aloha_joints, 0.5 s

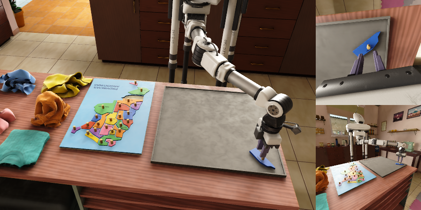R joints -19 93 -100 47 -81 85 -50, 752 459 844, 0 0 -100, 90 43 0, 28. Torso joints 601. Base. Camera 1534 376 1631, -70 -32 -64, -41 91 1
[-0.328, 1.621, -1.739, 0.819, -1.421, 1.485, -0.875, 0.26, 0.601, 0.000, 0.000, 0.000]

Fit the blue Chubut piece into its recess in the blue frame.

[-0.383, 1.601, -1.743, 0.746, -1.428, 1.474, -0.893, 0.26, 0.601, 0.000, 0.000, 0.000]
